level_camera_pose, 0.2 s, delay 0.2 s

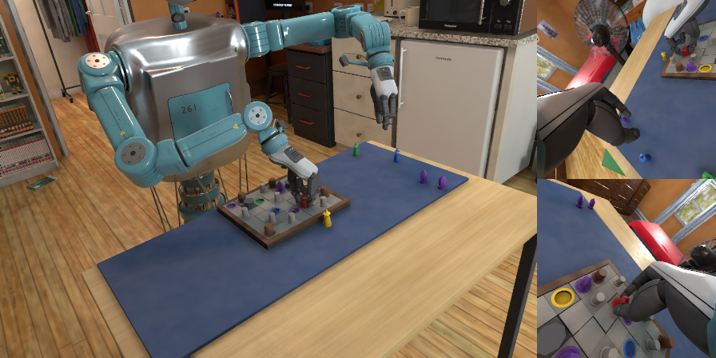R 31 520 841, 1 100 0, 78 -1 -63, 7, tips 15 30 125, 16 59 126, 7 44 66. L 254 415 1020, 0 100 0, -13 0 99, 14, tips 15 -26 124, 16 -68 126, 6 -43 74. Base. Camera 1341, -5 48 88, 99 11 0
R508630460501600500578499437007t500500500i500500500m500500500 L563604505500600500487500599014t500500500i500500500m500500500 B500500500

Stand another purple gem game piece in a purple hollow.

R507625460501600500578499437014t500497499i499508499m500499505 L580615487500600500460500591014i499501499m500500499
